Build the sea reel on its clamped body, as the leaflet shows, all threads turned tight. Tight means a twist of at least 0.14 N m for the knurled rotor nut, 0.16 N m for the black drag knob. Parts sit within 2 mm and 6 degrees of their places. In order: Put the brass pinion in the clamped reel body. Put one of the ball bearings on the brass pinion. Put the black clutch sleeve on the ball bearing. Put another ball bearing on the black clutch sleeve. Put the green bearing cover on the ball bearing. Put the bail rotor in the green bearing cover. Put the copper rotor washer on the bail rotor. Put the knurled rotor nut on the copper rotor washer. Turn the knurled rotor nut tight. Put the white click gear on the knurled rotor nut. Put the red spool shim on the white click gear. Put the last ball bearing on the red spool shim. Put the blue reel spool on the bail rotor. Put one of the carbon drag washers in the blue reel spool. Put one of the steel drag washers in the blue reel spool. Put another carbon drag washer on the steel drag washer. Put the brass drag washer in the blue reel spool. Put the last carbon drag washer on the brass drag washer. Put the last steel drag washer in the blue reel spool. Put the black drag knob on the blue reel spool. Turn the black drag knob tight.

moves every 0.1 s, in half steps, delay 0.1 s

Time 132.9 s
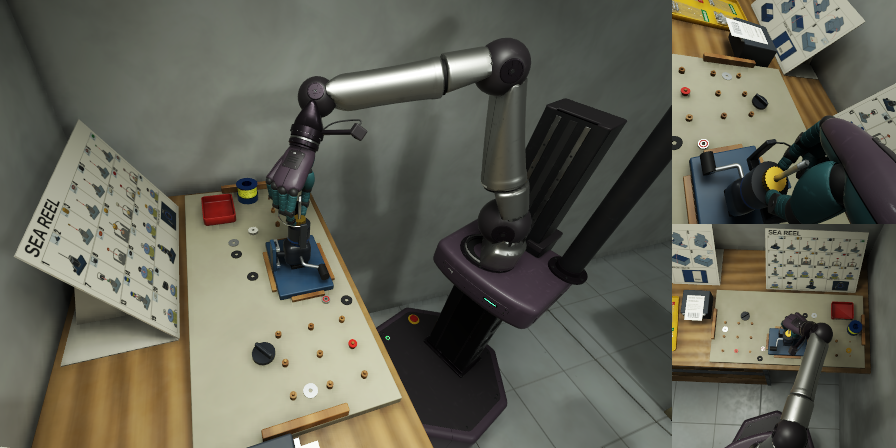C540 R494614391505600496460498408011t516528624i515565625m506543573r490540565l479539559e586543424

R506498502500582500500t501516495i502485495m500500497r500500497l501500497
R506498502500614500500t501520494i503481494
R506498502500624500500t503519494m500500497r500500497l501501497
R506496502499618502500m500500497r500500497l501501498
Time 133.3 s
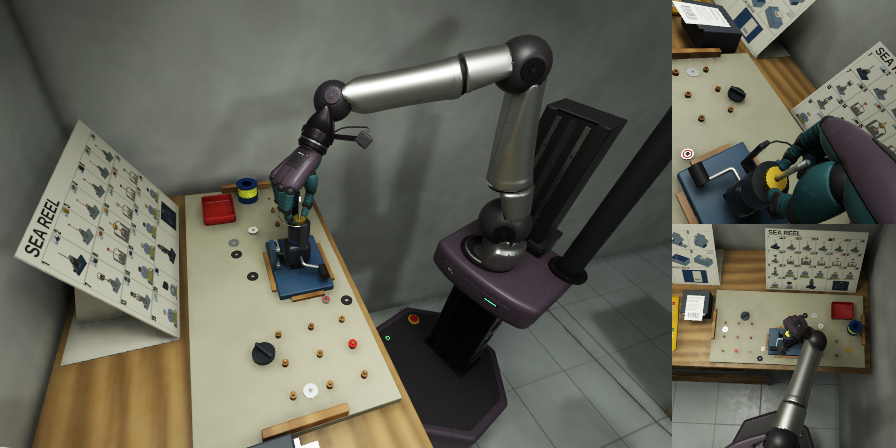C540 R494615391504600494428499431009t514530624i516564624m506543570r490540563l479539556e593540421

R506498502499608502500t504518495i502484495m500500497l500500498
R506498500499600502500t504516495i502485495m500500497r500500497l500500498
R505498498499594502500t503514496i501487496m500500497l500500498
R505498498499592502500t502512497i501488497m500500497r500501497l500501498e524496471
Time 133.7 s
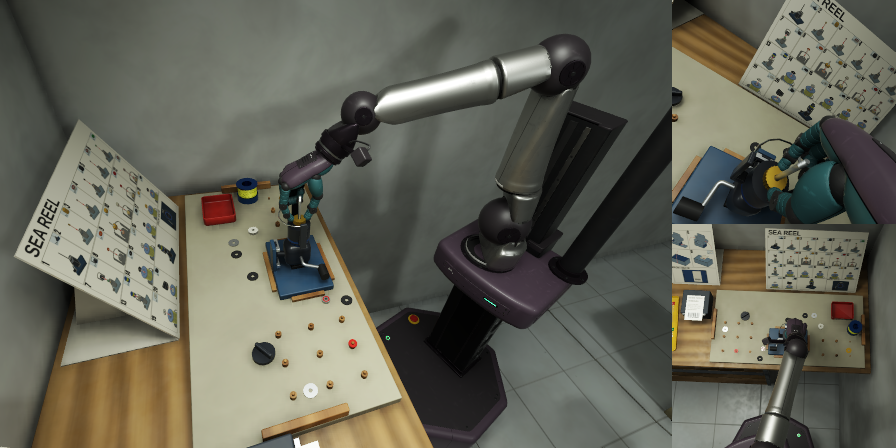C540 R495615392501600493402499482009t515530624i516564625m506544567r490540560l479540554e604537414

R503498497501592503500t502511497i501489497m500500497l500501498
R503498497501598503500t503509498i502490498m500501498r500501498
R503498499501602503500t502507498i501492498
R501496498503582503500t501503499i500496499
